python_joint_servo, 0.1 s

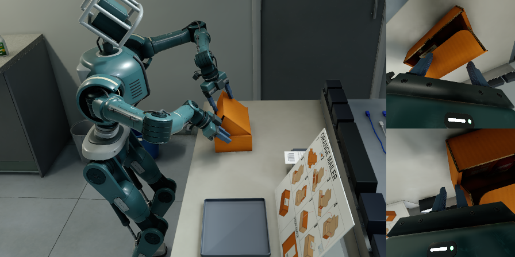R joints 94 41 -113 124 -144 59 -84, 475 -94 84, 64 22 -74, -18 97 14, 22. L joints 97 29 -94 112 77 -86 39, 451 73 152, 32 2 -95, 66 71 24, 83. Torso joints 411. Base. Camera 597 -1465 1001, -15 83 -53, 99 13 -9
right.servo_j([1.647, 0.719, -1.980, 2.171, -2.517, 1.038, -1.462])
right.gripper.move(0.022)
left.servo_j([1.701, 0.512, -1.640, 1.958, 1.351, -1.506, 0.678])
left.gripper.move(0.083)
torso.move(0.411)
base.move(0.000, 0.000, 0.000)

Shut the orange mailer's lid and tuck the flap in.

right.servo_j([1.643, 0.707, -1.987, 2.156, -2.506, 1.039, -1.469])
left.servo_j([1.665, 0.510, -1.672, 1.984, 1.286, -1.485, 0.725])
left.gripper.move(0.082)
